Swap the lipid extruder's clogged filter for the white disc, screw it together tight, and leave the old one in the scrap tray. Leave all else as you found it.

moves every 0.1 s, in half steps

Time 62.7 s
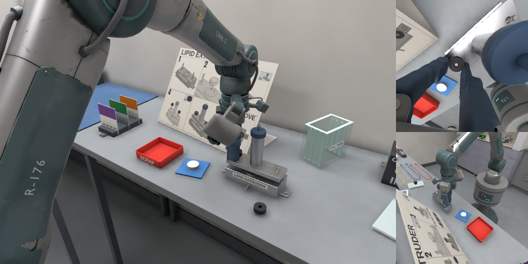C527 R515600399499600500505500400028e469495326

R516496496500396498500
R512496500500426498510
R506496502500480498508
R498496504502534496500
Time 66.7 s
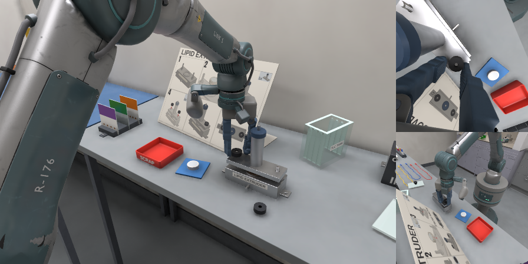C527 R514600405500600499400500500027e469497330

R494496486502416500500
R494496482500390500500
R498496480500376498500
R502496480500374498492
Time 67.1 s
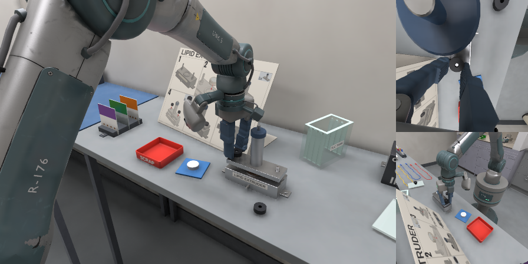C527 R513600403500600500420500440027e468496328

R506496482500374498500
R510496484498374498500
R514496488498372498500
R516496490500376498500
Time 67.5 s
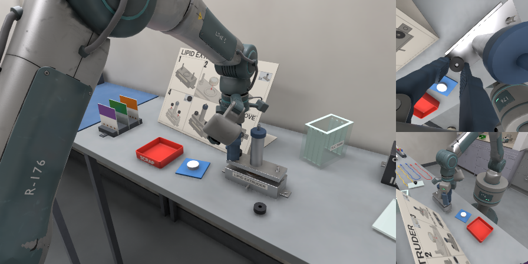C527 R515600399499600500505500400027e469495326

R516496496500396498500
R514496498500422498500
R508496502500456498500
hold
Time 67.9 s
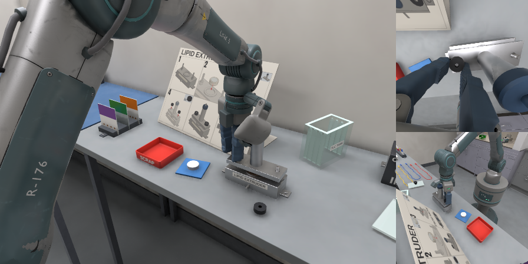C527 R517600398500600500549500413027e470495326

hold
R502496502
hold
R500496502502514498510
R498496502502538498509
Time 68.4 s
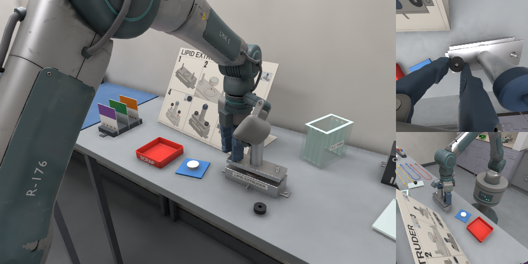C527 R517600398500600500545500411027e470495326

R492496502500570498500
R488496504500602498500
R482496506502620500500
R480496510502626500500
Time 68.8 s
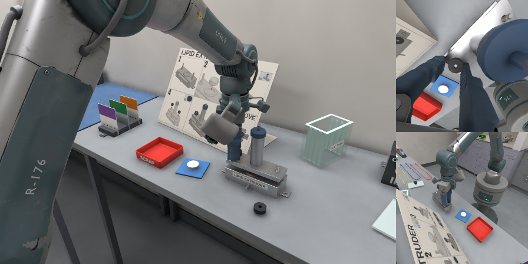C527 R515599399500600500477500403036e468494326

R482496514502626500500
R488498516500626500500
R494498518500626500500
R500498518502626500500
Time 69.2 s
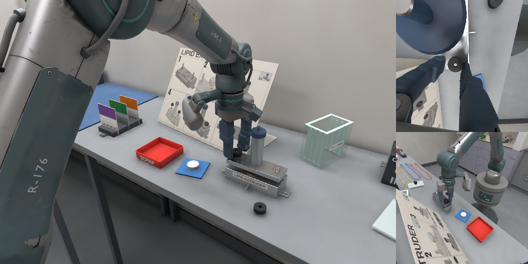C527 R513600403500600499411500455036e468495328

R502496518502612500500
R504496512502592500500
R504498506502546500486
R500498496500490500500
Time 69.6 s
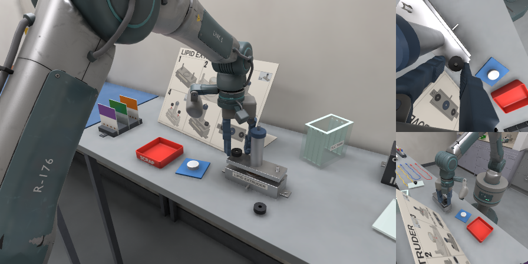C527 R514600405500600500400500504036e469497330

R496498490500438500500
R494496484500400500500
R496496482500382500500
R500496482500374500500
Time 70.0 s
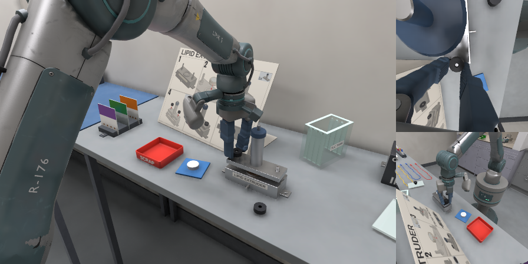C527 R513599402500600500420500440027e468496328

R504496482500374498492
R508496484500374498500
R512496486500374498500
R514496490500374498500
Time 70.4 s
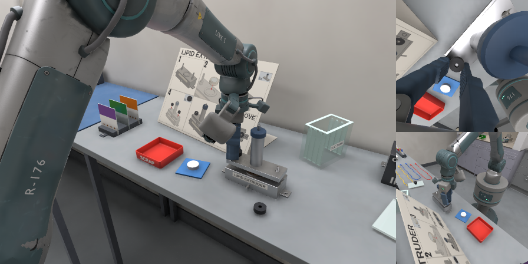C527 R515599399499600500495500400026e469495326

R516496494500388498500
R514496498500410498500
R508496500500454498510
R500496500500508498500
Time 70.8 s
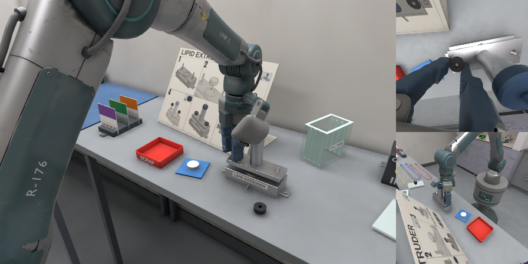C527 R517599398499600500544500410026e470495326

R494496502500562498500
R486496504500600498500
R480498506500620498500
R478498510502628500500
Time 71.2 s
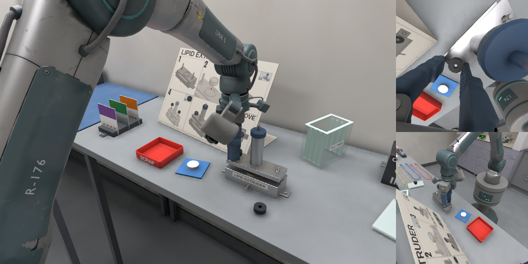C527 R515599399501600500477500403037e468494326

R484498514502628500500
R488496516502626500500
R494496518500626500500
R498498518500626502500
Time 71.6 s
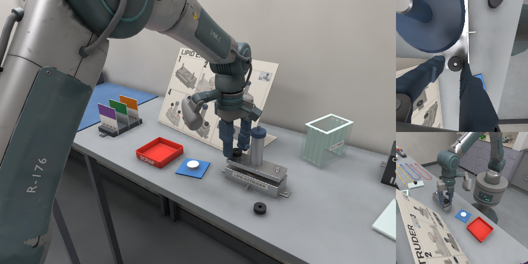C527 R513599403501600499410500455037e468495328

R504498516502612502500
R506498512502590500500
R504496506502546500485
R498496498500492500500
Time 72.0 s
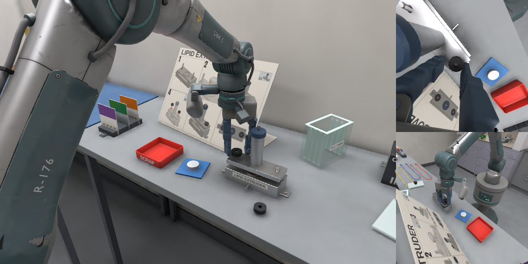C527 R514599405500600500400500504034e469497330

R496496490500438500500
R494496484500400498500
R496496480500380498500
R500496480500374498492
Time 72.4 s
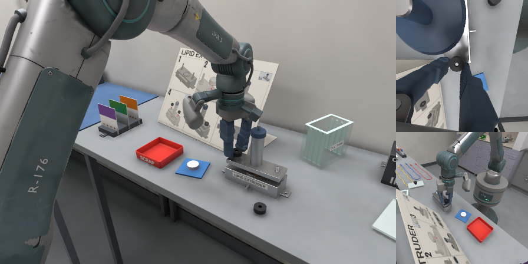C527 R513599403500600501420500440027e468496328

R504496480498374498500
R510496482498374498500
R514496486498374498500
R516496490500374498500
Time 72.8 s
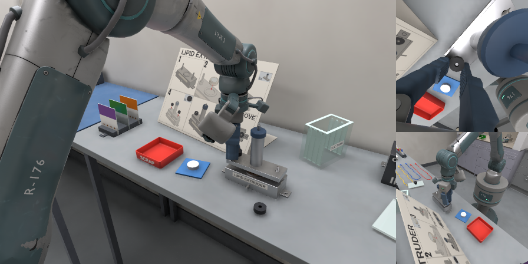C527 R515599399499600500494500400027e468495326

R518496494500386498500
R516496498500408498500
R510496500500454496510
R502496502500510496509
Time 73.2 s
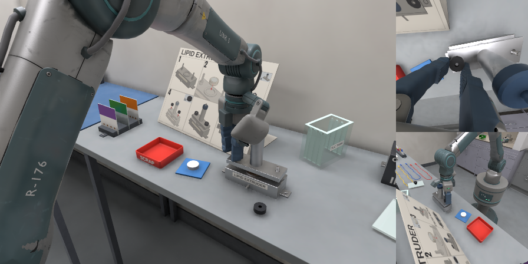C527 R517599398500600499543500410029e470495326

R494496504502562498500
R486498504502600500500
R480498506502620500500
R480498510500626500500
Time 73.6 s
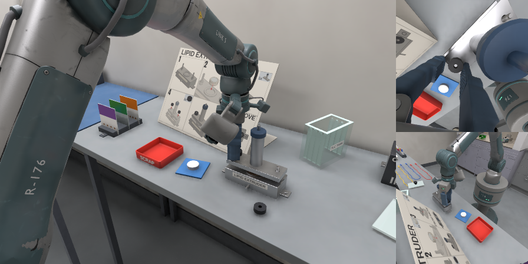C527 R515599399500600500477500403036e468494326

R484496514500626500500
R488496516500626500500
R492498518500626500500
R498498518502626500500
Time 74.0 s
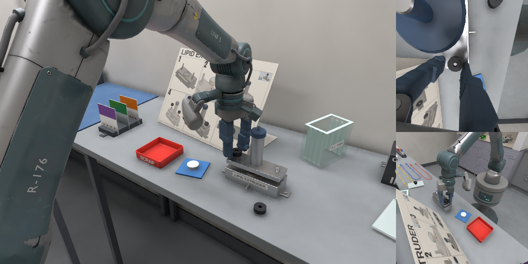C527 R513599402500600499416500446036e468495328

R504498518502614500500
R506496512502592500500
R504498506500546500486
R500496496500490500500
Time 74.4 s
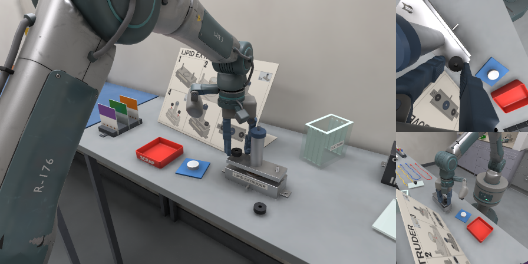C527 R514599405500600500400500505036e469497330

R496496490500438500500
R496496484500400500500
R498496480500382500500
R502498480500374500500
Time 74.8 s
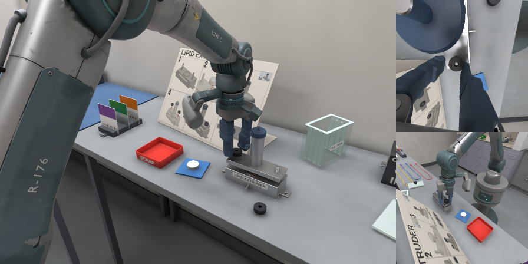C527 R513599402500600500420500440035e468496328

R506498482500374500500
R510498484500374498500
R512496486500374498500
R516496490500374498492
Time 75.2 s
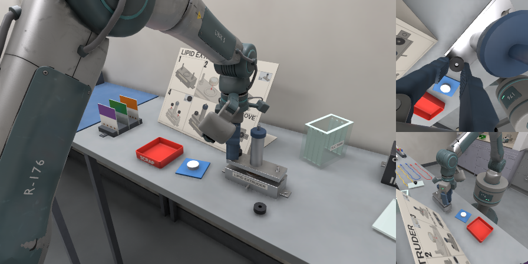C527 R515599399499600500494500400027e468495326

R516496494500386498500
R514496498500408498500
R510496500500440498500
R506498502500472498500
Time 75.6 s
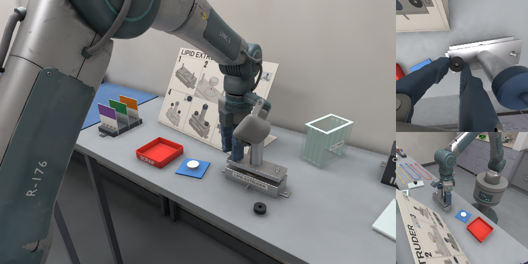C527 R517599398499600500549500413027e470495326

hold
hold
R498498502502526498510
R494498502502556498509
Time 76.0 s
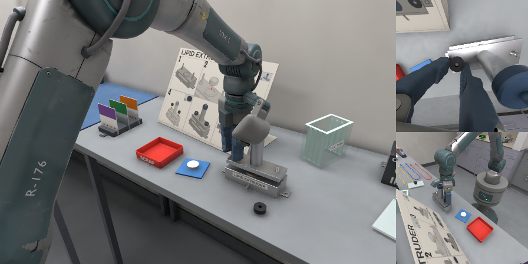C527 R517599398499600500546500411027e470495326

R490498504500590498500
R484496504500612500500
R480496508500624500500
R480498512502628500500
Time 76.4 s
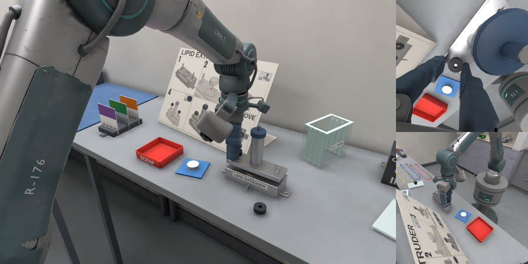C527 R514599400500600500467500406036e468494326

R486498516502628500500
R490498518502626500500
R496496518500626500500
R500498518500622500500
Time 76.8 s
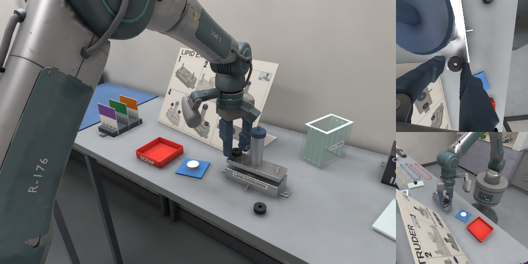C527 R513599403501600499406500465036e468496328

R504496516502602500500
R504498510502572500486
R502496500502518500500
R498498492500464500500
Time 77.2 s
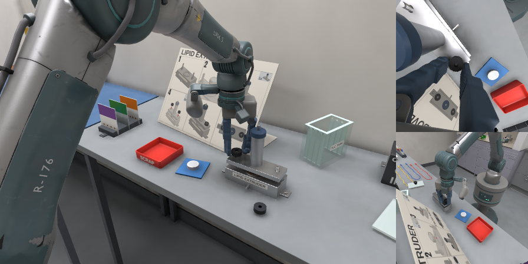C527 R514599405500600500400500500029e469497330

R494496486500416500500
R496496482500388500500
R498496480500376498500
R504496480500374498490
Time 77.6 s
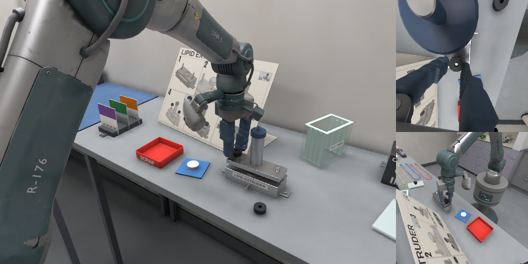C527 R513599402500600500427500431029e468495328

R508496482498374498500
R512496486498376498500
R516496488500376498500
R518496492500378498500
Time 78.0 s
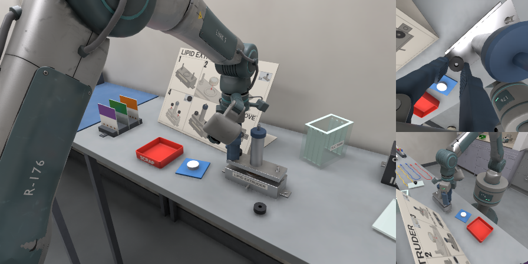C527 R515599399499600500505500400028e469495326

R516496496500396496500
R512496500500426496510
R506496502500482498507
R498496504502536498500
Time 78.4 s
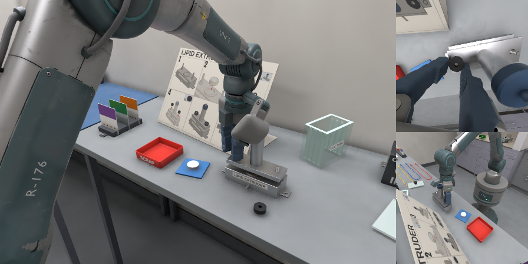C527 R517599398499600499544500410029e470495326

R490498504502586498500
R482498504500612498500
R478496508500626500500
R482496512500626500500
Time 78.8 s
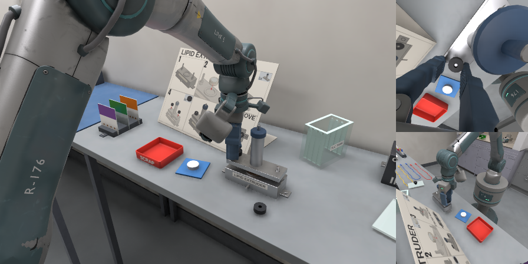C527 R514599400500600500466500406035e468494326

R486496514502626500500
R490498518500626500500
R496498518502626500500
R502498518502622500500
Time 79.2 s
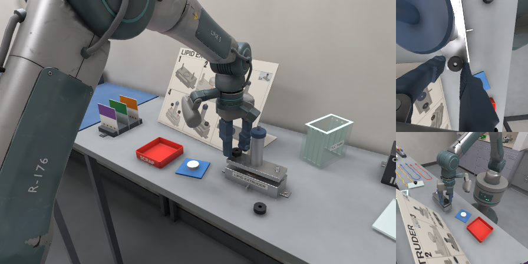C527 R513599403501600500406500465035e468496328

R506496514502602500500
R504496510500572500486
R502498502500518500500
R498498494500464500500
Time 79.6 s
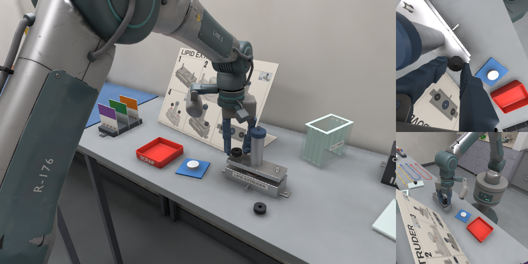C527 R514599405500600499400500504031e469497330

R496496486500416500500
R494496482500388500500
R498496480500376500500
R502496480500374500492
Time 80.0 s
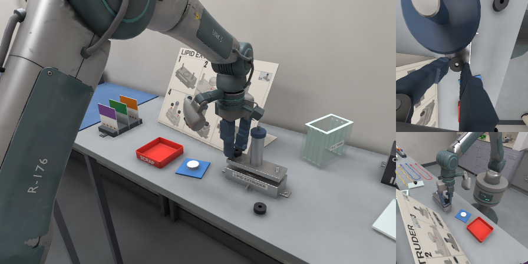C527 R513599402500600500427500431027e468495328

R506496482500374498500
R510496484500376498500
R514496488500376498500
R516496490500378498500
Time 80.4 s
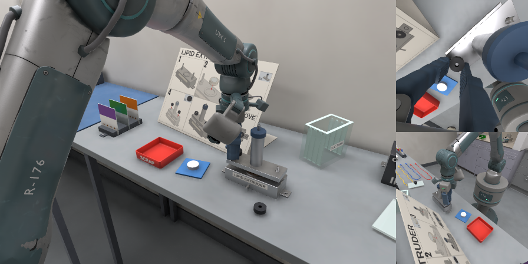C527 R515599399499600500505500400026e469495326

R516492496500396498500
R514490498500422498500
R510490502500458498500
R506490502500484498500
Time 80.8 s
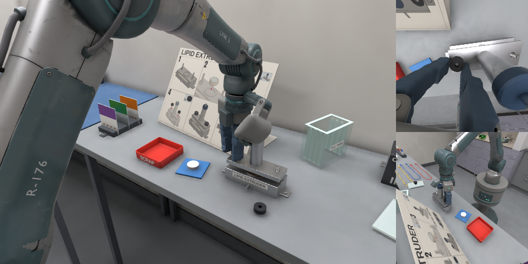C527 R517599398499600499549500413026e470495326

hold
hold
R500492502502526498510
R496496502502556498500
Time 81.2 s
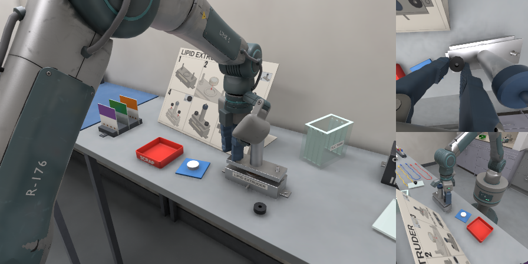C527 R517599398499600500541500409033e470495326

R490496504500590498500
R482498504500612498500
R480498508500624500500
R480498512502628500500
